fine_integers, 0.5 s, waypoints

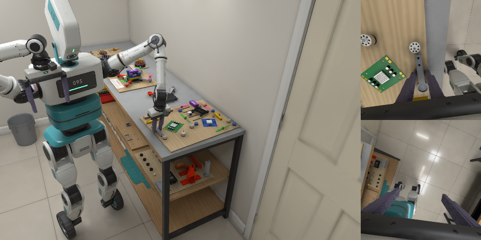R 318 -194 403, 0 0 -100, 0 -100 0, 128. L 326 364 30, -19 3 -98, -12 -99 0, 32. Base. Camera 1452 -514 1020, -61 58 -54, 67 74 3
31809,-19396,40337,-31409,3,-5,12800,32562,36362,3036,-31076,1822,3018,3170,0,0,0

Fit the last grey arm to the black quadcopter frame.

31810,-19396,40341,-31407,2,-6,12800,32565,36355,3330,-31075,1822,3016,0,-4,4,1
